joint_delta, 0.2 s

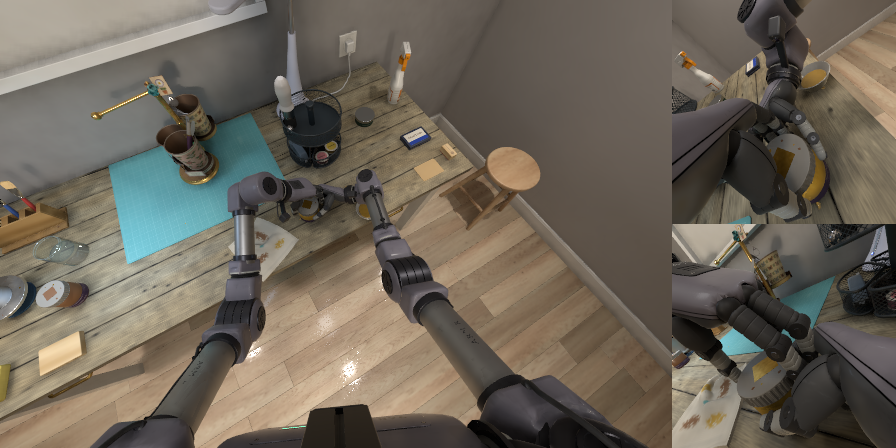R joints 38 -9 45 64 -74 -17, 557 60 41, -48 77 -42, 85 53 -1, 69, tips 15 8 125, 25 94 128, 5 89 126, -12 43 56, -28 41 51. L joints 25 -1 79 -150 84 124, 552 63 72, -1 0 -100, -52 85 1, 81, tips 15 1 124, 25 -95 125, 5 -96 125, -11 -40 66, -27 -38 59. Torso joints 507. Base. Camera 216 -4 754, 36 -3 -93, -8 -100 0

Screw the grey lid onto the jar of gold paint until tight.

R501499499498502501485t504539492i502493500m498479496r500500500l500499500 L469488556443465608501t500500500i500500501m500501500r500500500l500500500 B500500500
